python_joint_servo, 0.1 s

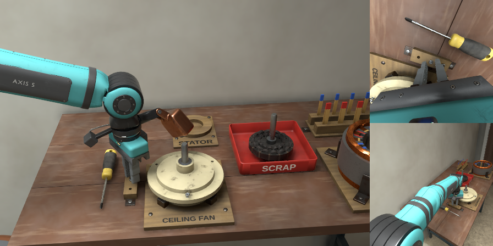R joints -31 -8 119 0 69 -24, 487 252 33, -1 0 -100, -81 58 0, 21. Camera 841 -394 639, -26 80 -53, 95 30 -3
arm.servo_j([-0.534, -0.132, 2.075, -0.001, 1.203, -0.413])
arm.gripper.move(0.021)

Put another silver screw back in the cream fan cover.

arm.servo_j([-0.532, -0.133, 2.081, 0.002, 1.190, -0.415])
